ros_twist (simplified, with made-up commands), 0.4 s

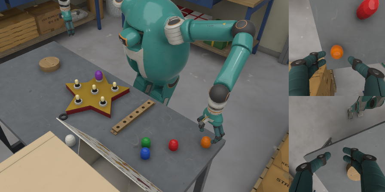R 319 -428 143, 0 1 -100, 15 99 1, 30, tips 0 -24 145, 12 23 146, -12 23 147. L 186 646 74, -1 -1 -100, 0 -100 1, 55, tips 0 37 145, 12 -36 147, -12 -36 146. Base. Camera 866 1072 948, -46 -60 -66, -80 60 1

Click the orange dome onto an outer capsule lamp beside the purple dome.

right_twist: {linear: {x: 0.000, y: 0.000, z: 0.000}, angular: {x: 0.00, y: 0.00, z: 0.00}}
right_gripper: {position: 0.030}
right_thumb: {thumb_x: 0.000, thumb_y: 0.000, thumb_z: 0.000}
right_index: {index_x: 0.000, index_y: 0.000, index_z: 0.000}
right_middle: {middle_x: 0.000, middle_y: 0.000, middle_z: 0.000}
left_twist: {linear: {x: 0.000, y: -0.003, z: -0.086}, angular: {x: 0.00, y: 0.00, z: 0.00}}
left_gripper: {position: 0.046}
left_thumb: {thumb_x: 0.000, thumb_y: -0.013, thumb_z: 0.000}
left_index: {index_x: 0.000, index_y: 0.013, index_z: 0.000}
left_middle: {middle_x: 0.000, middle_y: 0.012, middle_z: 0.000}
cmd_vel: {linear: {x: 0.000, y: 0.000}, angular: {z: 0.000}}
